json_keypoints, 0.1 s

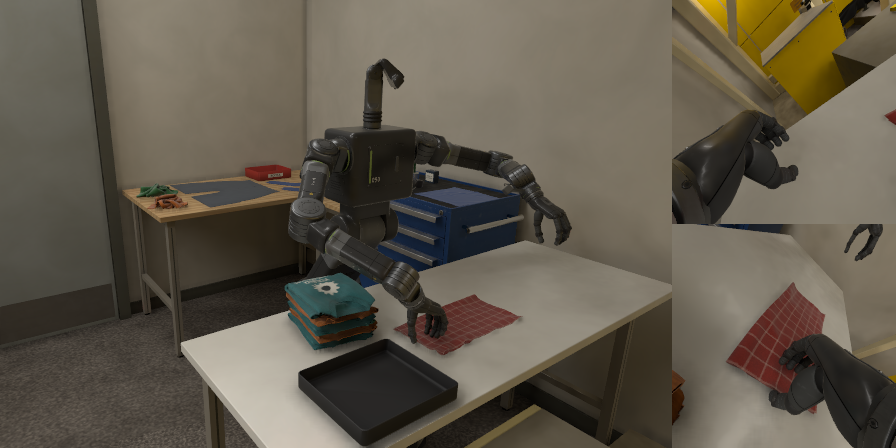R 494 -221 816, 0 4 -100, -7 100 4, 43, tips 15 17 124, 21 75 126, 4 75 125, -13 76 122, -28 78 109. L 509 314 987, 17 1 -98, -98 -1 -17, 39, tips 14 -20 125, 21 -74 125, 4 -74 125, -12 -74 121, -28 -77 109. Base. Camera 1322 -1121 1482, -77 57 -29, 59 81 2
{"right": {"points": [494.4, -226.3, 935.6, 496.3, -252.8, 814.4, 492.0, -190.1, 816.9], "thumb": [15.2, 17.3, 124.2], "index": [21.3, 75.3, 125.5], "middle": [3.8, 75.2, 125.2], "ring": [-12.8, 76.0, 121.7], "little": [-27.7, 77.6, 109.1]}, "left": {"points": [488.1, 313.2, 1105.1, 479.5, 313.9, 981.8, 538.1, 314.3, 992.1], "thumb": [14.5, -19.6, 124.7], "index": [21.1, -74.1, 125.4], "middle": [3.7, -74.1, 125.4], "ring": [-12.3, -74.5, 121.4], "little": [-28.0, -76.8, 109.2]}, "base": [0.0, 0.0, 0.000]}

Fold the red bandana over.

{"right": {"points": [493.0, -223.7, 932.7, 494.2, -241.6, 811.9, 490.9, -196.1, 813.8], "thumb": [16.1, 32.4, 121.8], "index": [20.3, 67.8, 124.0], "middle": [3.8, 71.9, 124.2], "ring": [-12.8, 72.5, 121.7], "little": [-27.7, 74.3, 109.1]}, "left": {"points": [488.1, 313.3, 1105.1, 479.4, 314.0, 981.7, 538.2, 314.4, 992.0], "thumb": [14.6, -19.4, 124.7], "index": [21.1, -73.5, 125.3], "middle": [3.7, -73.3, 125.3], "little": [-28.0, -77.0, 109.2]}, "base": [0.0, -0.1, 0.000]}
